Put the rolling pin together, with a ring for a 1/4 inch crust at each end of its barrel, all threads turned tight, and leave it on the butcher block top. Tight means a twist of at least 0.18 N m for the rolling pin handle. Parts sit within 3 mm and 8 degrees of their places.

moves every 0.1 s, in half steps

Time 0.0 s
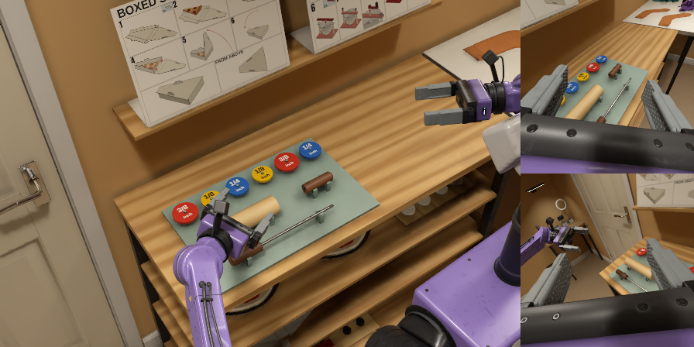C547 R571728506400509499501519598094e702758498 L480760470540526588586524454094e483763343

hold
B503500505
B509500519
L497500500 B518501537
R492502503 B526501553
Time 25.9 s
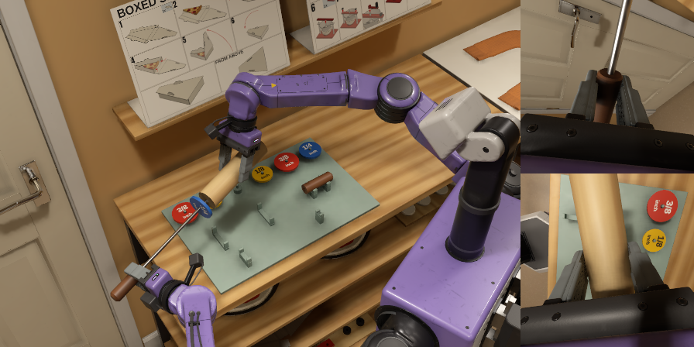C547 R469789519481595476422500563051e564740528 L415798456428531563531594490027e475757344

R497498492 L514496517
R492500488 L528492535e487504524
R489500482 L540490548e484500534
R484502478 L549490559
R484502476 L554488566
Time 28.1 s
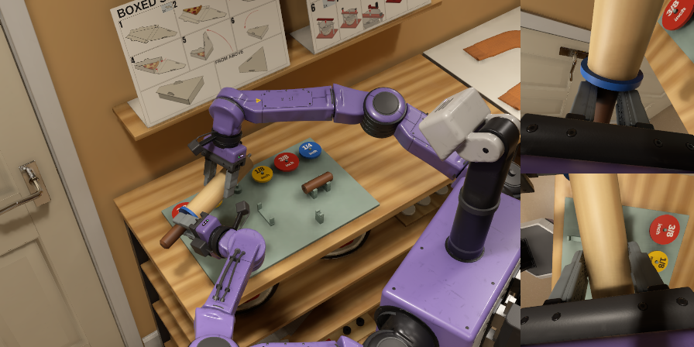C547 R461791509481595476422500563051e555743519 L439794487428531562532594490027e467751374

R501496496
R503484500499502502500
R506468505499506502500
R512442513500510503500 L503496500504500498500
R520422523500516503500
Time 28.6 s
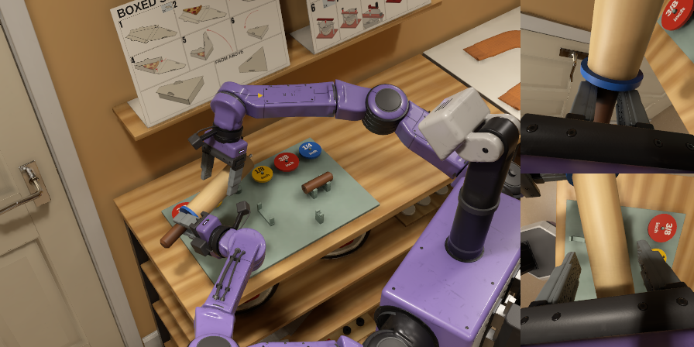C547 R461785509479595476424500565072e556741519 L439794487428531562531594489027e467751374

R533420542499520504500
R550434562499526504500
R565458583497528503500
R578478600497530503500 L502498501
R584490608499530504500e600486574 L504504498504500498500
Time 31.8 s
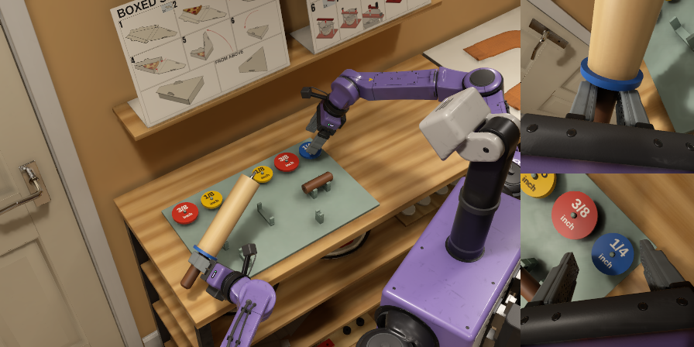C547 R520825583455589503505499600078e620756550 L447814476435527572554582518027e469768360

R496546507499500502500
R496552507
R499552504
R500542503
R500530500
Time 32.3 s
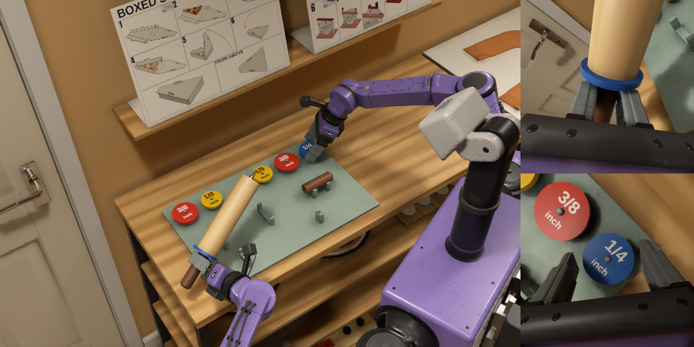C547 R519833584455589502505500600078e617759550 L447814476435527572554582518027e469768360

R500518500
R500510500500500500460
R500502500500500500460
R501498498500500500460
R501498498500500500490
R501498498500500500490
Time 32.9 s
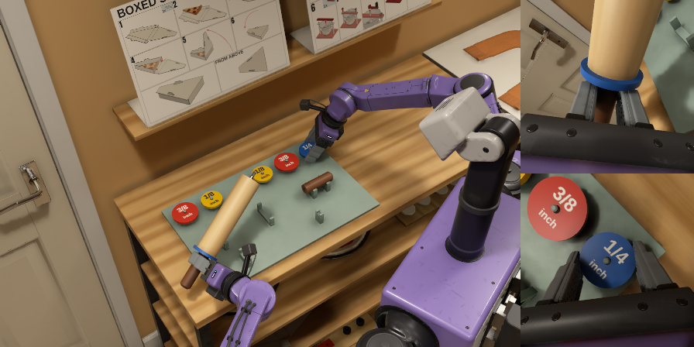C547 R519836584455589502505500600063e617760550 L447814476435527572554582518027e469768360

R501498498500500500490
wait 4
R500488500
R500474500
R497450495499500502500
R492430485496500505500
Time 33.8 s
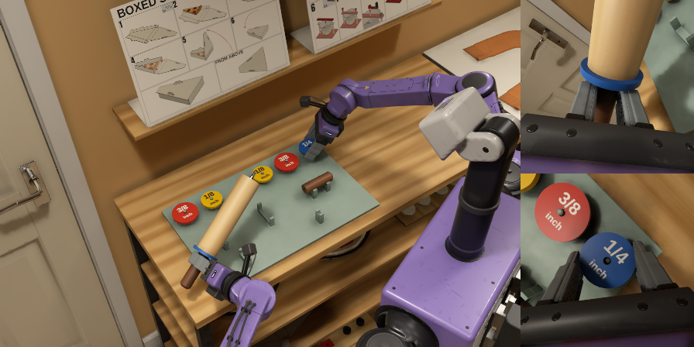C547 R519832584454589502505501600063e617759550 L447814476435527572554582518027e469768360

R481412464488498511500
R469404441481496518500
R456400422473494524500
R448400407469494529500
R444400400467492532500
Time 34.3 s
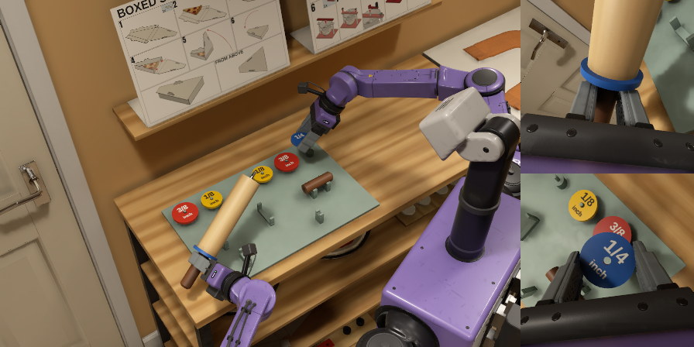C547 R512814572443581489501515599063e621756550 L447814476435527572554582518027e469768360

R443400398465492534500
R442402396464492532500
R440404392464494532500
R439408391464494532500
R437412387463494534500
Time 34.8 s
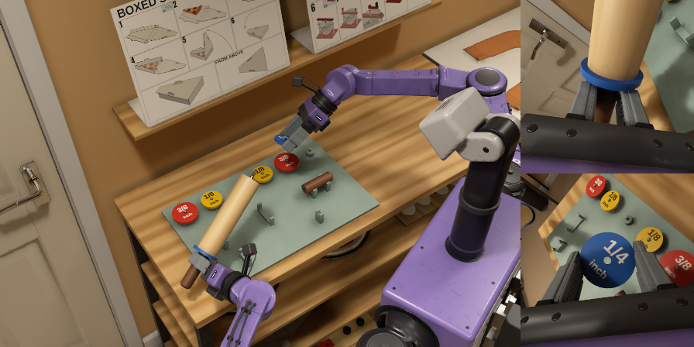C547 R500796551428563469492536593063e621756550 L447814476435527572554582518027e469768360

R437418387464492535500
R437420384465492534500
R439426388465494534500
R441434388465494534500
R451456398465494531500
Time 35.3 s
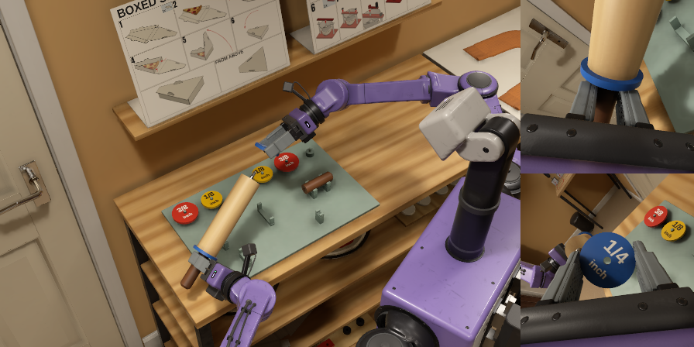C547 R487781530419537454477553582063e617759550 L447814476435527572554582518027e469768360

R461476408468494531500
R474494429473496524500
R485504450481496518500e487556497
R494506471488498511500e497540497
hold
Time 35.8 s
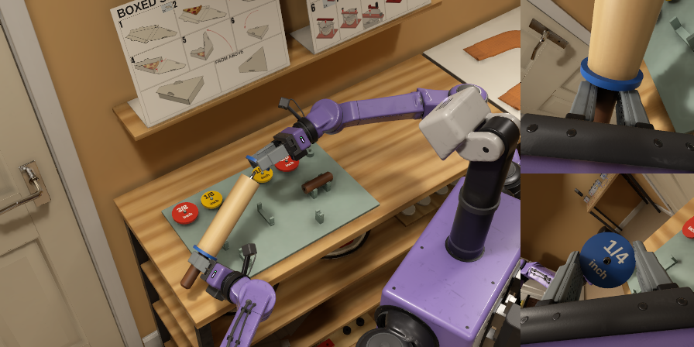C547 R483780519417519448468561573063e613768550 L447814476435527572554582518027e469768360

hold
hold
hold
R503500497
R504502493
R502502491
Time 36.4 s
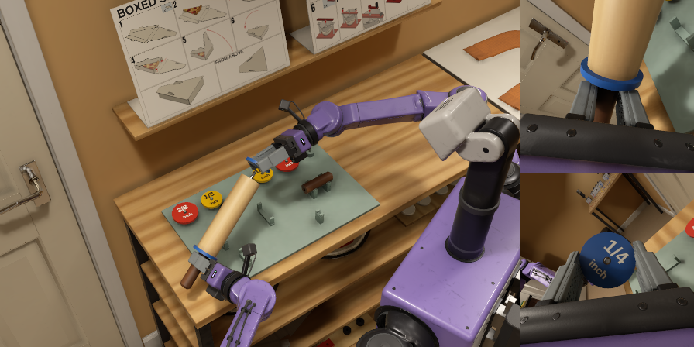C547 R483781517417517447467561572063e613769550 L447814476435527572554582518027e469768360

R499504492
R495506490
R492508488
R489510485
R489512482
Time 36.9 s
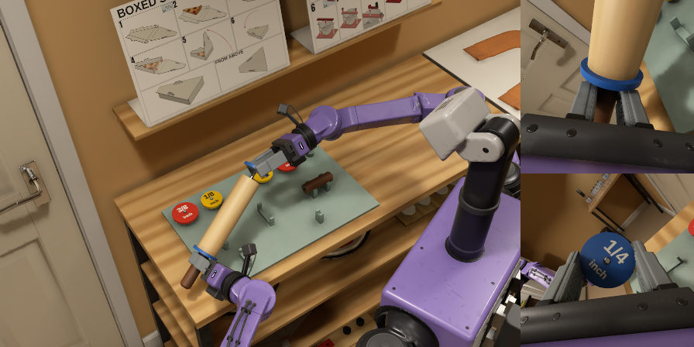C547 R482782515417517447467561572063e611770550 L447814476435527572554582518027e469768360

R486514480
R486516477
R486514480
R489512485e490518496
R494506489e494514498
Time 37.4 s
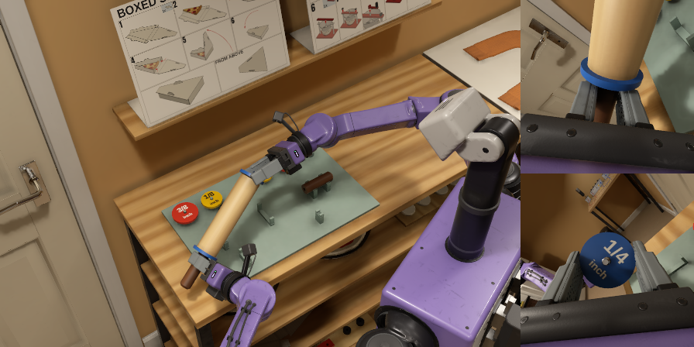C547 R479785511417517447467561572063e608771550 L447814476435527572554582518027e469768360

R497502495499502502500
R500500497
hold
hold
hold
R501500498500500500517
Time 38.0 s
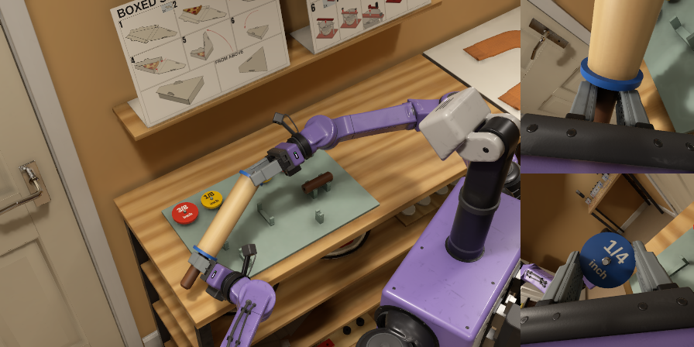C547 R478785511416517448467561572063e608773549 L447814476435527572554582518027e469768360

R503498500502498501500
R509492511506498502500
R518484521510496504500
R535478542517496504500
R553476555523492507500
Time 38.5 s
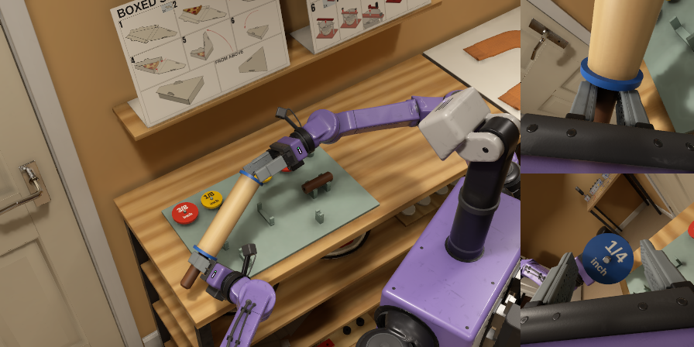C547 R482783515417518447465557575080e610772550 L447814476435527572554582518027e469768360

R571492570527492508500
R583514575529490509500
R593536579528492511500
R597554577526490510500
R600562577526492510500
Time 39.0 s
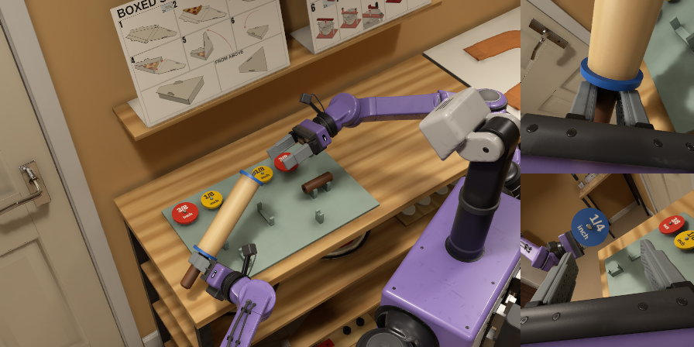C547 R498788529419523447458540582080e624771549 L447814476435527572554582518027e469768360

R603566577526490510500
R603568577527492508500
R602568578527492508497
R602568578526492507500
R600570577525490508477
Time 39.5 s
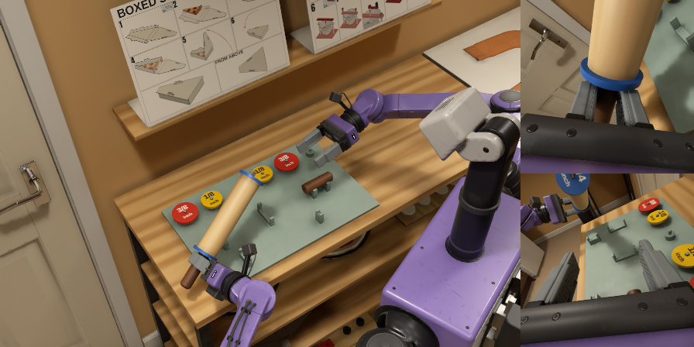C547 R515799543420528447452524585077e638769545 L447814476435527572554582518027e469768360

R594574572525490508500
R585578564526492510489
R570584551525492508500
R556588539525492508500
R540578527520494507500
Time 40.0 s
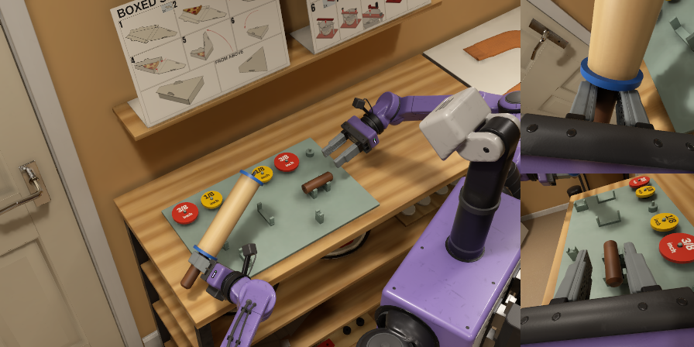C547 R532816555421532448446505584042e643769543 L447814476435527572554582518027e469768360

R527560518514494505500
R515538510509498502500
hold
R506508500503500500500
hold
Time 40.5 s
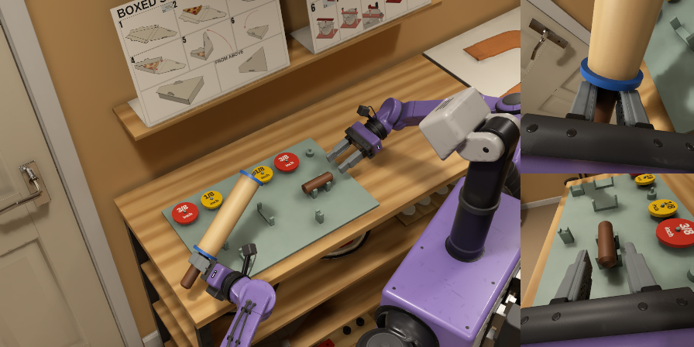C547 R534822557421534448445500583042e642770543 L447814476435527572554582518027e469768360

hold
hold
R497504497
R494512495
R489524488
R485532484500502500500
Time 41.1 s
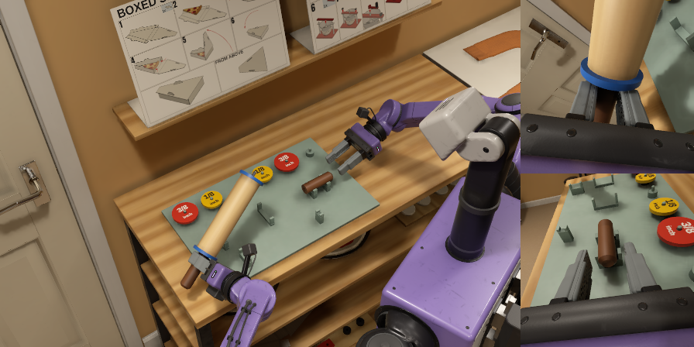C547 R534824556422534448445500583042e642771544 L447814476435527572554582518027e469768360

R482534481
R479530482
R483522486
R488514489
R492508493
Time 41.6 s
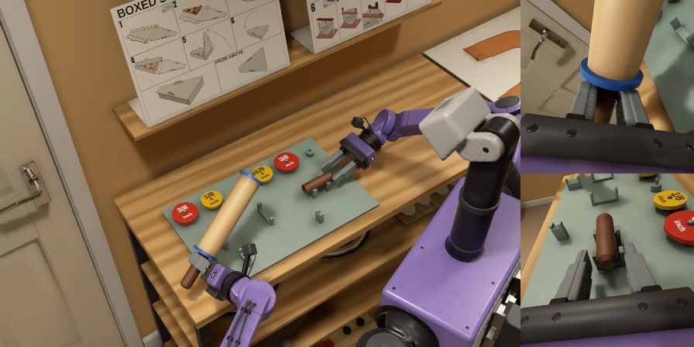C547 R530829553421534449445500584042e639773544 L447814476435527572554582518027e469768360

R497504497501502498460
R501500498501500498460
R503498500500500500462
R503498500500500500500
hold
hold
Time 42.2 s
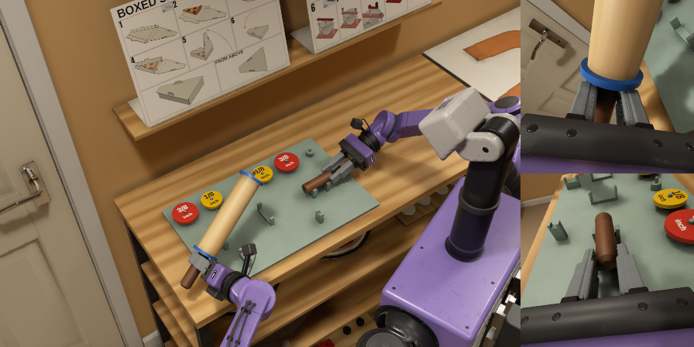C547 R530830553421534449446500584026e639773544 L447814476435527572554582518027e469768360

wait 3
R501490498
R500478497
R494456495501498498500
R487436491504496495500
R472416483509492489500
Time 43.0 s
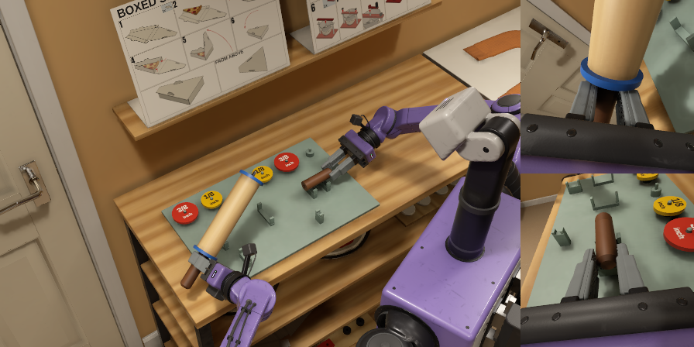C547 R529825553422535449445500584026e640772544 L447814476435527572554582518027e469768360

R459404474513488485500
R448396468519484482500
R442394466520482480500
R439392463521482479500
R438392465523482477500e428486522
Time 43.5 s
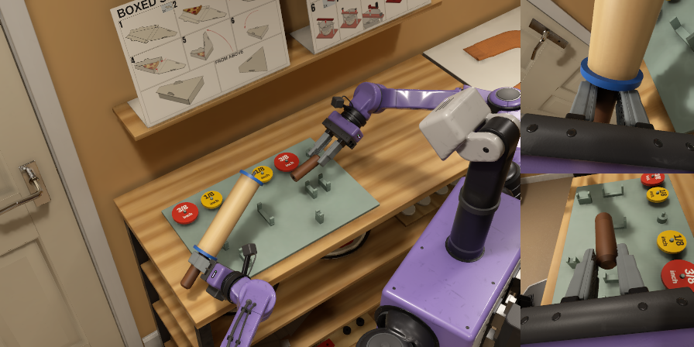C547 R520806547432550446437498578026e635768546 L447814476435527572554582518027e469768360

R437390463523482477500e418482521
R438390465523482477500e402474521
R438388465521482476500e393464516
R438390465523482477500
R438394462521484479500
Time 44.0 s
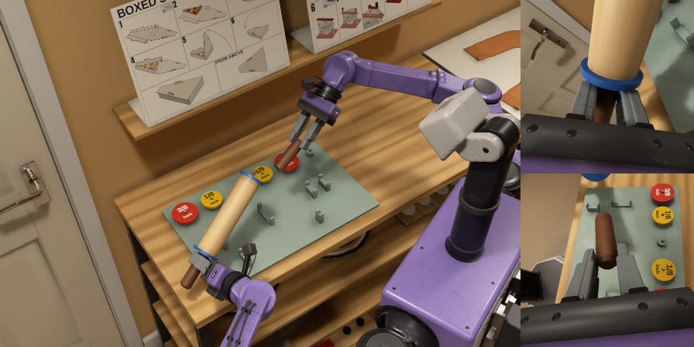C547 R508785541448567447427498569026e617763550 L447814476435527572554582518027e469768360

R442404460520486480500
R445426457516488485500
R452448455509492489500
R462472461
R474488469
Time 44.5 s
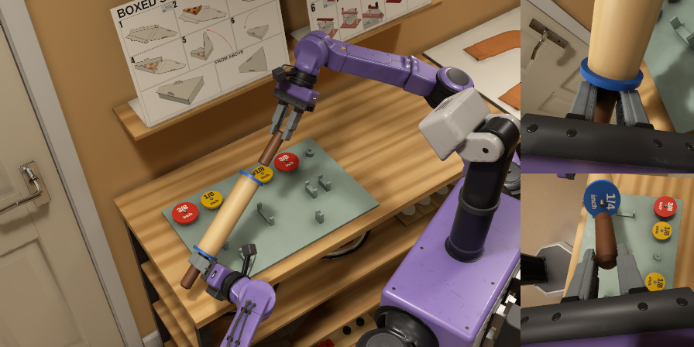C547 R497772533460577450422500563026e599754549 L447814476435527572554582518027e469768360

hold
R494498489
hold
hold
hold
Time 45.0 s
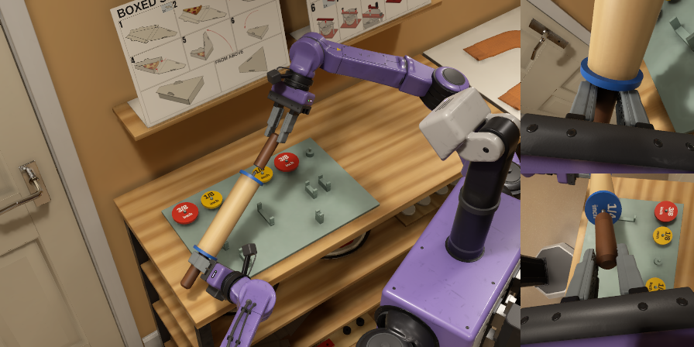C547 R495771530460577450422500563026e597753548 L447814476435527572554582518027e469768360

hold
R501500498
R500502497503502500500
R498502496
R495504493
R494506489
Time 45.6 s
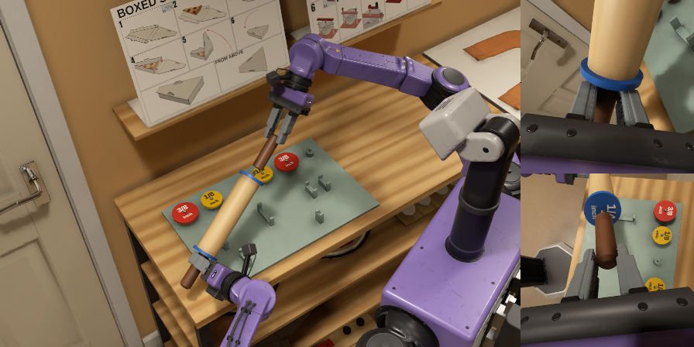C547 R494772530459577451423500563026e597753548 L447814476435527572554582518027e469768360

R491508486
R490510484
R489510485
R491510486495504496500
R494508489491508489500
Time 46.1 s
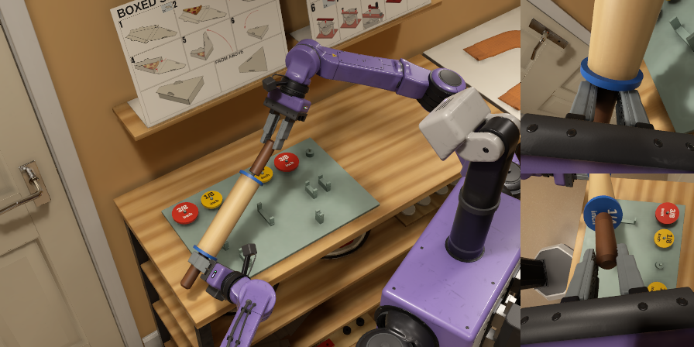C547 R492774527460577451423501564026e595754548 L447814476435527572554582518027e469768360

R497504492483514480500
R498502496478520473500
R500500497475524468500
R500500497474526466500
R500500497475524468500
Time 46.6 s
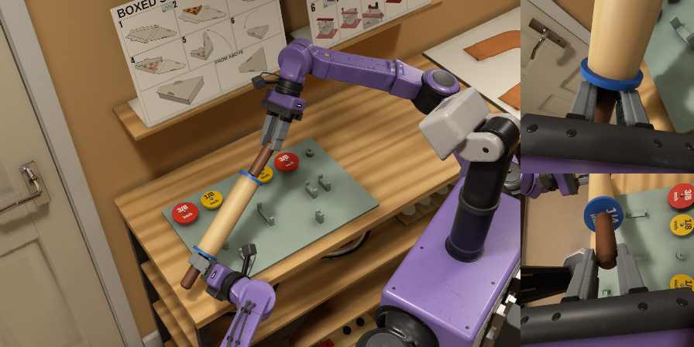C547 R492774527467576444435524572026e591753547 L447814476435527572554582518027e469768360

R501500498477522472500
R501498498483516480500
hold
hold
hold
